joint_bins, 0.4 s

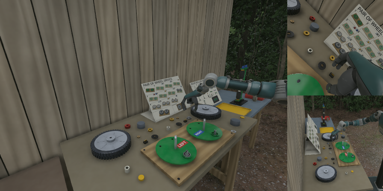R joints 26 51 -28 100 47 -63 15, 568 -272 128, 0 0 -100, 98 20 0, 49, tips 15 15 125, 24 79 126, 6 79 125, -10 40 66, -22 39 59. Torso joints 780. Base. Camera 75 439 501, 77 -56 -31, -60 -80 -5

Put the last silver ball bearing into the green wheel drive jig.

149 116 124 50 164 157 53 133 128 128 128 128 128 128 128 128 128 128 128 128 128 128 128 128 128 128 128
